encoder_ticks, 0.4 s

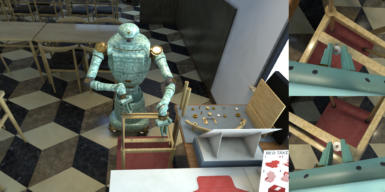R joints 59 19 -78 105 50 -76 -123, 484 56 768, 42 44 -79, 73 -68 1, 19. L joints 70 29 -57 56 65 -82 -110, 703 336 771, 38 17 -91, 40 -92 0, 20. Torso joints 246. Base. Camera 1705 180 1976, -76 -1 -65, -5 100 5
2720,2263,1161,3242,2619,1178,653,19,2847,2380,1404,2683,2783,1110,797,20,246,0,0,2048

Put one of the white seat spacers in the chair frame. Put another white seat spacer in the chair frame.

2726,2246,1160,3215,2619,1188,644,0,2862,2357,1404,2622,2776,1139,759,0,246,0,0,2048
